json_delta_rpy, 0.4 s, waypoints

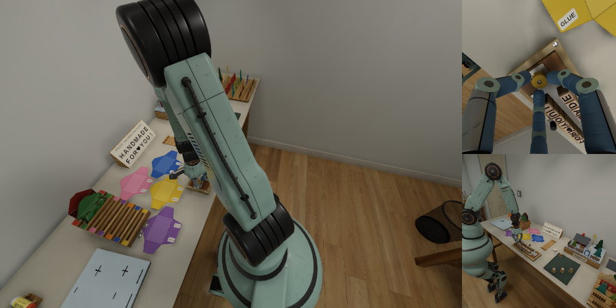R 248 -208 55, 1 0 -100, 39 -92 0, 25, tips 0 -21 147, 18 10 147, -18 10 147. Base. Head -73 51. Camera -6 137 728, 18 -61 -77, -96 -29 0

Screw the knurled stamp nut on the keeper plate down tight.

{"arm": {"rotation": {"roll": -0.3, "pitch": 0.4, "yaw": 51.6}, "thumb": {"thumb_x": 0.0, "thumb_y": -0.3, "thumb_z": 0.1}, "index": {"index_x": 0.7, "index_y": -0.1, "index_z": 0.5}, "middle": {"middle_x": -0.4, "middle_y": 0.1, "middle_z": 0.1}}, "base": {"forward": 0.1, "left": -0.2, "turn_left": 0.0}, "head": {"pan": 0.1, "tilt": 0.0}}
